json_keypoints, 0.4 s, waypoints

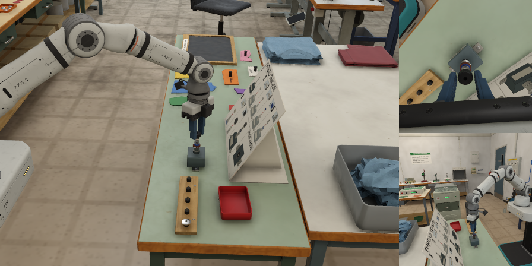R 674 310 116, 0 0 -100, 61 80 0, 31. Base. Camera 682 -992 877, 0 86 -50, 100 2 3
{"arm": {"points": [673.9, 310.4, 235.9, 658.1, 290.0, 116.0, 689.1, 330.8, 115.9]}, "base": [0.0, 0.0, 0.000]}

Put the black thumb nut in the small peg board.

{"arm": {"points": [673.2, 310.7, 235.7, 647.4, 309.9, 115.7, 698.6, 311.9, 115.6]}}
